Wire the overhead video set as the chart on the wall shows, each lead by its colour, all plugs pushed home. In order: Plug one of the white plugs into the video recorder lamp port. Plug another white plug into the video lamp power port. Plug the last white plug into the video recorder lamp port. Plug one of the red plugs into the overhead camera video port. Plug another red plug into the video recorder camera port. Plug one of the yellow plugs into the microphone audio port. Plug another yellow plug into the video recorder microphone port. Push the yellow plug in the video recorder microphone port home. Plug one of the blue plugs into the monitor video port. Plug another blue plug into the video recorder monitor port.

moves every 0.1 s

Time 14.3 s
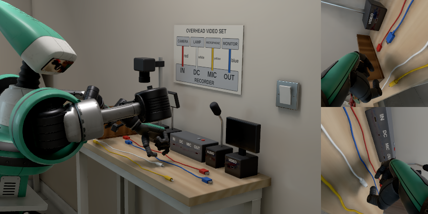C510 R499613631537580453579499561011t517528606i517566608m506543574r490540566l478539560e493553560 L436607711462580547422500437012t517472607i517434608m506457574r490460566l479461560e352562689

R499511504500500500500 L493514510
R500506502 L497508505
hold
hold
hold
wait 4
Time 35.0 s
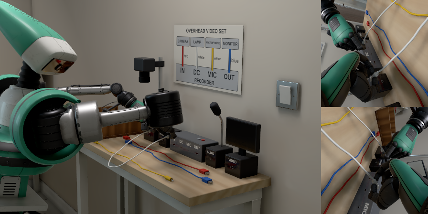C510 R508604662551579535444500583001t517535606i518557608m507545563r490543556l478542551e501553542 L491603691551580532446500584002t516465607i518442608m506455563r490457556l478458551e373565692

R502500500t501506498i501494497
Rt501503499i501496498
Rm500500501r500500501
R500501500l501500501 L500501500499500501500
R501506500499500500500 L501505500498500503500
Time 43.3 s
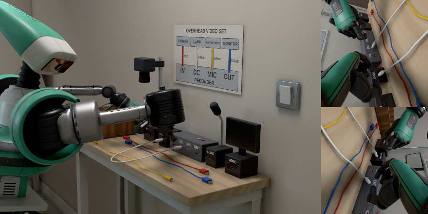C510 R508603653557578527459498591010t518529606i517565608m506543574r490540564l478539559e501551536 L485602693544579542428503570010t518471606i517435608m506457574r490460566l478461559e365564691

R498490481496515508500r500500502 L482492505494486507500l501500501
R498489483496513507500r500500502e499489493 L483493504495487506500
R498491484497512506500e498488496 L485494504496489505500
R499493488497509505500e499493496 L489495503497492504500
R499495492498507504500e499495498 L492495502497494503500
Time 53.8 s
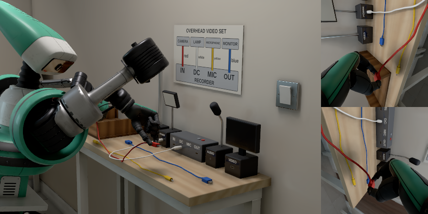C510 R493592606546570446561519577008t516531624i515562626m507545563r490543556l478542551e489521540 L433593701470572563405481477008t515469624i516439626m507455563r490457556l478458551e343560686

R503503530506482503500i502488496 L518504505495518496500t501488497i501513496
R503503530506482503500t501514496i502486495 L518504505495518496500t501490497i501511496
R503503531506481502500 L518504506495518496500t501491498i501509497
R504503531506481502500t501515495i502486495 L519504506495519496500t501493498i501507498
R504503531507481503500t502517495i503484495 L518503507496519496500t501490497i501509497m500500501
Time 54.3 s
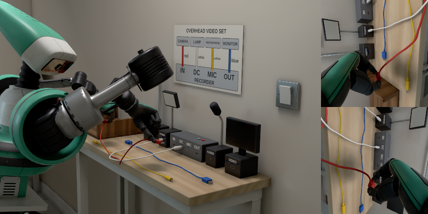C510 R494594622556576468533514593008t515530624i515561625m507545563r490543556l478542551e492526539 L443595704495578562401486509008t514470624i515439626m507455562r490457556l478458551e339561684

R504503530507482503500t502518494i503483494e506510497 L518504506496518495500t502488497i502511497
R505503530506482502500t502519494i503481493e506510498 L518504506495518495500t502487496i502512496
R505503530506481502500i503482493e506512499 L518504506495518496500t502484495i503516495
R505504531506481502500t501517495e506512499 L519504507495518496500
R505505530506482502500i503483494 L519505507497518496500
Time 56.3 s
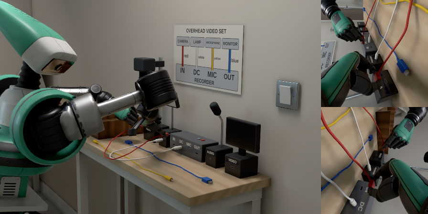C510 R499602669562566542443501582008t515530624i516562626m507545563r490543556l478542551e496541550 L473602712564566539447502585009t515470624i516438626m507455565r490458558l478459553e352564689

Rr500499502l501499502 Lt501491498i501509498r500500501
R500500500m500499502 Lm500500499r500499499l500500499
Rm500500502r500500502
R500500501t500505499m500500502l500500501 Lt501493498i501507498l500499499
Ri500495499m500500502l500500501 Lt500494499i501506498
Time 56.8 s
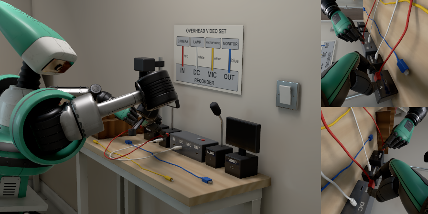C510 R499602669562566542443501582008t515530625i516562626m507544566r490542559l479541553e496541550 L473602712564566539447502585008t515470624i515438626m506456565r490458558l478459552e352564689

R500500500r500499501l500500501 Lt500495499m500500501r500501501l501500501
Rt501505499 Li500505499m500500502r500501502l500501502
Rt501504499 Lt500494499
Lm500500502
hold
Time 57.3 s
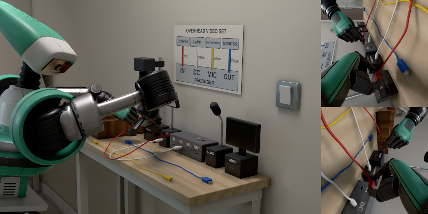C510 R499602669562566542443501582008t515530625i515562626m507544567r490541560l478541554e496542550 L473602712564566539447502585008t515470625i515438626m506456567r490459560l478460554e352564689

R501505501500500501500 L501505501500501501500e504497501
R502513502500500502500 L504511502499501502500
R504520503500499503500 L507517502498502503500t501496499i501506498r500500501
R505524503500499503500 L509521502497502503500i501505499m500500501l501500501
R507520504500499502500 L509518504497501502500t500497499
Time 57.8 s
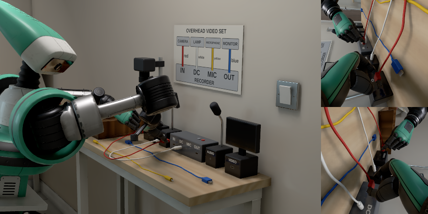C510 R501609670560568543443499582008t515530625i515562626m507544567r490541560l478541554e496546552 L475608713563569536449502586009t515470625i515438626m506456568r490459560l478460554e357565690

R508514505 L509512505t500497499i501504499m500500502r500501502l501500502
R506505504 L507505503i500504499m500500502
Lt500498500m500500502
Lt500495499i500505499r500500501
Lt500493498r499500500
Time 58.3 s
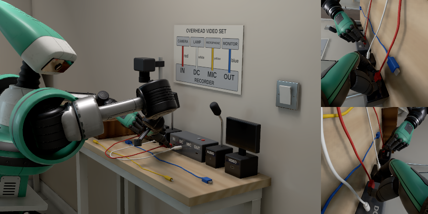C510 R503613672559568543442498582008t515530625i515562626m507544567r490541560l478541554e496548554 L478612715562570535449503586009t515471625i515438626m506456570r490459562l479460556e361566691

L499499500500500501500t500495499m500500499r500499499l500500499
Rt499505498i501495498m500500501 Lt500496499i501504499
hold
Lt500497500r500500501l500500501
R500500500t501507499i501494499r500500501l500500501 Lt500495499m500500501
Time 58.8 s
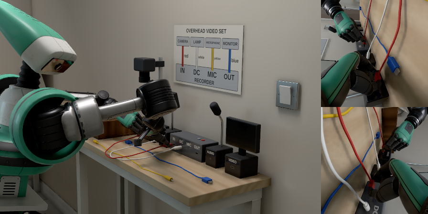C510 R503612672559568543442498582008t514530624i516562625m507544568r490541560l478541554e496548553 L478611715562570535449502586009t515471625i516438626m507456569r490459562l479460556e361566691

R502500501t502513497i502488496r499500500 L502500501500501499500t501489497i501510497
R504501502501499499500t502519494i503481493m500500498r500501499l500500499 L504500502500501498500t502482494i502517494m500500499r500500498l500500499
R505500502t502519493i503480492m500500497r500501497l500501498 L505500503t502479493i503521492m500500497l500500498
R505501502t502520494 L505499503r500500497
R506499502m500500497r500501497l501501498 L505499503t502479493i504522492m500500497r500500497l501499498
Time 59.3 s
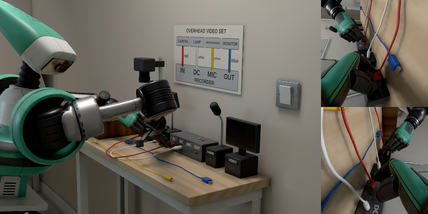C510 R504613673559568544441498581006t515531624i515561625m507544566r490542558l478541553e496548554 L479611716563569534449503586007t515469624i515439626m507456568r490459560l478460555e363566691

R506500502m500501498 L505500504t502477492i504523491m500500497l501499498
R505500502t502524491i504477490 Lt502473489i505527488m500500497r499499497l500499498
Rt503528489i505473488m500501499l500500499 Lt503469487i506531486m500500497l500500498
Rt503532486i506470485 Lt504465484i507534482m500499498l500499498
Rt504535483i507466482 Lt504462482i507538479r500499499
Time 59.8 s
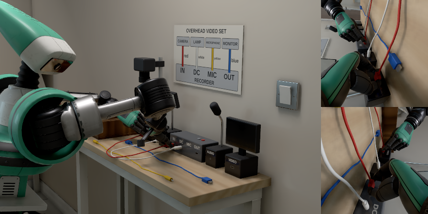C510 R505613673559567544441498581007t515531624i516561625m507545563r490543556l478542551e495548555 L480611716563569534450503586006t515468624i516439626m507455564r490458557l478459552e364567691

Rt504539480i507463479 Lt505459478i509541475
R503502502500501500500t504540479i508461477 L503501503500499499500r500499499
R503503502501504499500 L505501503501498498500
R505502503501505498500t504539480 L506501504501498497500t505461479
R507502503 L507501505
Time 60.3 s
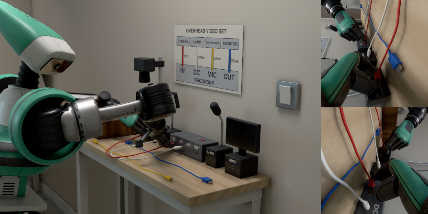C510 R505613673561566543444498583006t515532624i516561625m507545563r490543556l478542551e496551554 L480611716564568536448504586005t517466623i515438626m507455563r490457556l478458551e364567691

R510501504 L508500507t502462480i509543475
R511502504 L509500507
R513502505 L510501508t501464481i509544474
R514502506 L510502508
R514503506 L510502508t503463480i509544475
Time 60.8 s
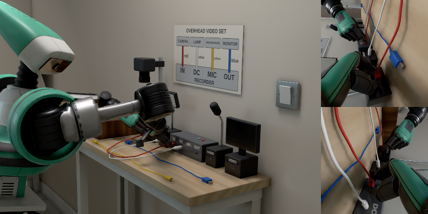C510 R506612674562566543445498583006t516532624i516561625m507545563r490543556l478542551e495551556 L481611717564568536449504586005t518465623i516437626m507455563r490457556l478458551e365567691

L509501507
R511502504
L508502506
Rt504539479
Rt503533486i506468484 Lt501469486i507537482
R507502502t501513496i502487496 L505501504t500488496i502515496
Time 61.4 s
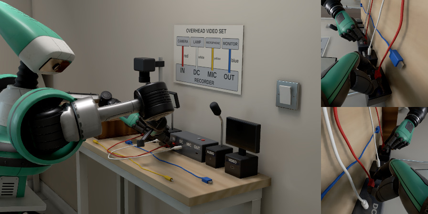C510 R507612675562566543444498583006t517532624i516561625m507545563r490543556l478542551e495550556 L482611717565568535449504586005t519465623i516437626m507455563r490457556l478458551e366568691

R503501501t499500500i500501500 L503500501t500501500i500499500
R503501501t500499500i500501500 L502500501i500499500
Rt500498500i500501500 Lt500501500i500498500
Rt500498500i500501500 Lt500501500i500498500
R498499498t499494500i500504500m500500501r500500501l500500501 L499499499t499505500i500496500m500500501r500500501l500500501
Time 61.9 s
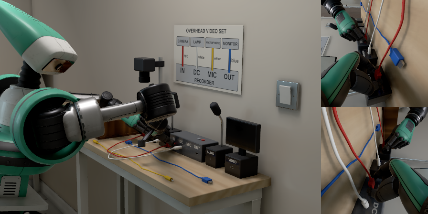C510 R508613675562566542445498584010t517529624i516564626m507545563r490543556l478542551e496551556 L483611718565567536448504585010t520469624i516434626m507455563r490457556l478458551e365567691

R494494496i499506499m500499505r500499502l500498504 L495494496t497508500i500496499m500501505r500502504l500502503
R489488493t498496500m500500506r500498506l500499503 L490488493t496507500m500500506r500501503l501503504
R484481490i499502500m499500506r500499504l501498505 L484481490500499501500t497503501m500500506r500502506l500501504
R482478486500502502500m499500506l500500503 L480478489499498501500i499500500m499500505r500501505l500500502
R486481482499506505500m500500502r500500502l500500503 L480481491497494503500m499501504r500500504l500500502
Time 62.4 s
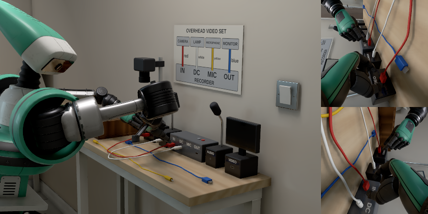C510 R502606671562566542446498584018t515524624i515570625m506544571r490541561l478540556e497548551 L477605714564568537447504585019t516476624i515430625m507455571r490460562l478460556e358565690

R493485478498510508500m500500502l500500502e502486486 L483487495494490505500t499500500m500500502r500500502
R499490477497512510500m500500502r500500502 L486493498493487507500i500501500m500500502r500500502l500500502
R502492477496513511500m500500502r500500502 L487495499492486508500m500500502r500500502
R502494477496514511500l501500501 L488495499492486508500r500500502l500500502
R502492478497514510500m500500501r500500502 L488494499492486507500l501500501
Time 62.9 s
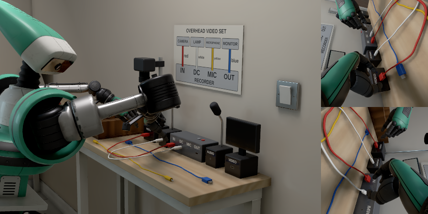C510 R501601659557578526465495593018t515524624i515570625m506544573r490541564l478540559e498543543 L468601713547579540430507571018t515476624i515430625m506456574r490459566l478460558e351562689

R502493479497512510500 L489495499493487507500
R502494481497511509500r500499501l500499501 L490496500493488506500l501501501
R502496486497509507500 L492497500495491505500
R501497490498506505500 L494497500496494503500
R500498495499503502500 L497498500498497502500
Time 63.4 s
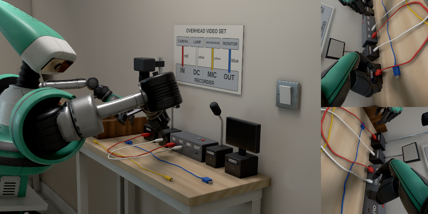C510 R501599650550586513482495598018t515524624i515570625m506544574r490540566l479539560e499541538 L463600712533587538418506556018t515476624i515430625m506456574r490460566l479461560e349561688

hold
hold
hold
Li500499500
Lt500507502i499491502
Lt500520502i499478501
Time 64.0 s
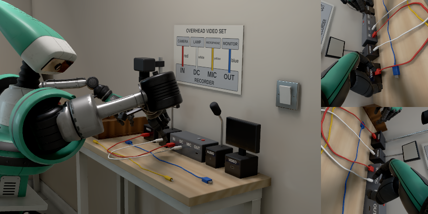C510 R501599650550586512483495599018t515524624i515570625m506544574r490540566l479539560e499541538 L463600713532587538417506556025t515480626i515424627m506456574r490460566l479461560e349561688

Lt500530500i500471499
Lt500528497i501474496
hold
Lt500508498
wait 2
Ri500501500
Rt499493502i499509502
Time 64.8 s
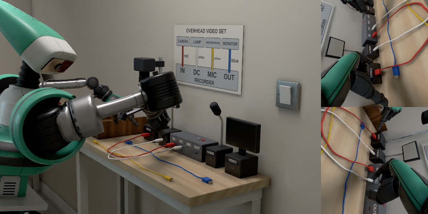C510 R501599650550586512483495598018t515524624i515570625m506544574r490540566l479539560e499541538 L463600713532587538417506556070t515512623i515398625m506456574r490460566l479461560e349561688

Rt499480502i499522501
Rt500470500i500529499
Rt501472497i501526496
Ri501515497
hold
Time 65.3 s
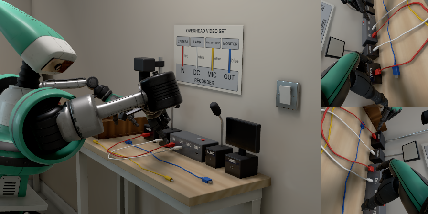C510 R501599650550586512483495598068t515491624i515604624m506544574r490540566l479539560e499541538 L463600713532587538417506556070t515512623i515398625m506456574r490460566l479461560e349561688

Rt500497499
hold
R500500498500501500500t500509501i500495501 L499500500500499500500t500496501i500505500
R500500495500504500500t500515502i500490502 L497500499500496500500t500490501i500510500
R500500490500507500500t500515499i500488501 L495500499501494500500t500488501i500510500
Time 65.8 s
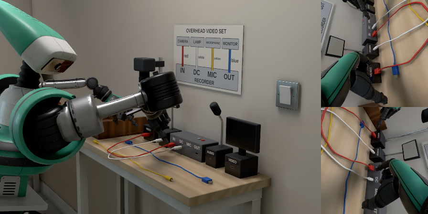C510 R501599648550586511487495599057t515499625i515598625m506544574r490540566l479539560e499540538 L462600712530587539415506553059t515505624i515407627m506456574r490460566l479461560e349561688

R500500486499509500500t500512493i500487496 L493500498502491500500t500489499i500506498
R501501483499511499500t500511486i500488491e500494495 L491500499502488501500t500490494i500507490
R501501480498513499500t501510485i501488484e498492495 L490501498501486501500t500489487i500511482
R501501478498515499500t501510489i501489487 L489501498501485501500t501489484i501511484
R501503478498516499500t501512494i501490492 L488502499502485501500t501490487i501510491
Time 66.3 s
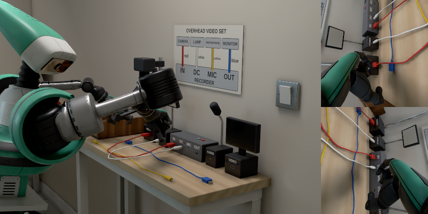C510 R502600638552585498508497600028t516517608i516577609m506544574r490540566l479539560e498538535 L457601712519587546406503533032t516486610i516423608m506456574r490460566l479461560e344561687

R501501479498515499500t501510498i501490498 L489500499502485501500t501488493i501511498
R501502478498515499500t500504499i500494499 L489501499502485501500t501489498i501507500
R501502477498515499500i501494500 L489501498502485501500t501491500i501505500
R502502478498515499500 L489501499502485501500t500501500i500502499
R502502478498515499500e497493501 L489501499502485500500t500497498i501508497m500500498r500500498l500500498
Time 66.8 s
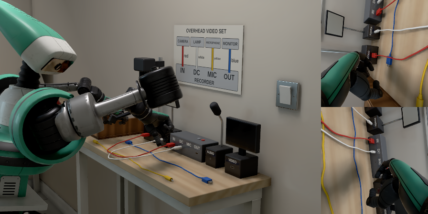C510 R503601627551584483534499594017t516523606i517567608m506544574r490540566l479539560e498537534 L451601712505585552400501507016t517475606i517432607m506456574r490460566l479461560e341561685

R501502478498515499500t501503500e497494502 L489502499502484500500t500503500i500502500m500501500r500500499l500499500
R501502478498515498500t501504500 L489502499502484501500t501498500l500500501
R501501478498516499500t501504500 L489501499502485501500t500497500i500503500l500500501
R502501478498516499500t500502499i500496498l500501499 L489500499502485501500t501488496i502511495m500500497r500500498l500500498
R502501478498515499500t499500500i500499500 L489501499502485501500t500499500i500499500m500499500r500500501l501500500
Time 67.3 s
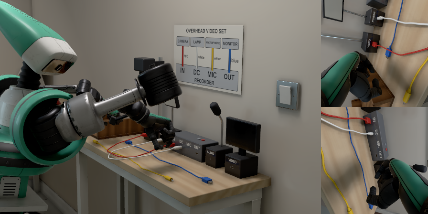C510 R504602615546582468558500582012t517528606i518565607m506544574r490540566l479539559e498535534 L445602712489583554402500480004t518468604i519441604m506457572r490460564l478461558e342562686

R502502478498515499500t500501500 L489502499502485501500i499495502l500500501
R502502478498515499500t500500501l500500501 L489502499501485501500l500500501e507497504
R502503478498515499500i500501500 L489502499501485501500t500502501e509496504
R502502478498515499500 L490500499502485501500
R502507478498514499500 L488505499502485501500
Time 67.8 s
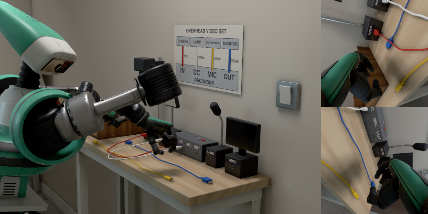C510 R505603603538581455577500564012t517528607i518566608m506544574r490540566l478539560e498535533 L439603711474582552410500456012t517472606i517434608m506456574r490460566l478461560e345561687

R502515478498511499500e502504498 L487512500502487501500
R502523480499508499500e503507498 L485520500501490501500
R501526484e503510500 L486524499
R500525489e503510501 L489523499500498501500
R500520493 L492520499
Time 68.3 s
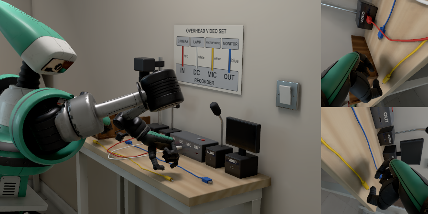C510 R505614595534580451582500557012t517528607i518566608m506544574r490540566l478539560e499539532 L432613711467580549416499445012t518472606i517434608m506456574r490460566l478461560e344562687

R500513495 L495512500500500500500
L497506500
hold
hold
hold
R500504499499501499500 L498504498
